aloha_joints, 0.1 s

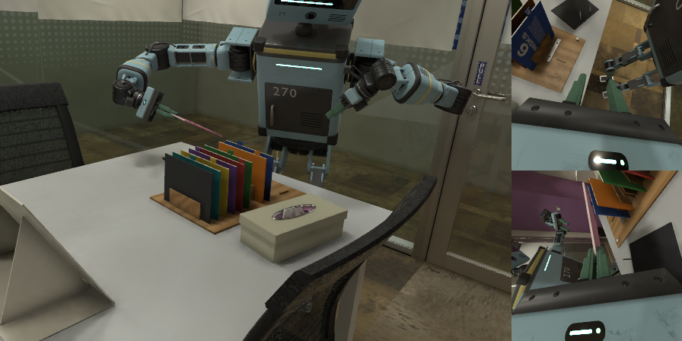R joints 92 85 -85 90 -14 77 -37, 419 -383 205, 5 96 -27, 33 -27 -90, 3. L joints 94 64 -59 128 -58 73 -49, 349 155 262, -23 -67 -71, -94 33 -1, 39. Torso joints 406. Base. Camera 1844 225 576, -92 -20 -34, -23 97 7
[1.642, 1.118, -1.035, 2.230, -1.020, 1.280, -0.861, 0.35, 1.609, 1.482, -1.487, 1.571, -0.253, 1.349, -0.653, 0.03, 0.406, 0.000, 0.000, 0.000]

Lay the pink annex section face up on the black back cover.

[1.642, 1.117, -1.035, 2.230, -1.021, 1.280, -0.860, 0.35, 1.496, 1.497, -1.546, 1.547, -0.160, 1.389, -0.739, 0.00, 0.406, 0.000, 0.000, 0.000]
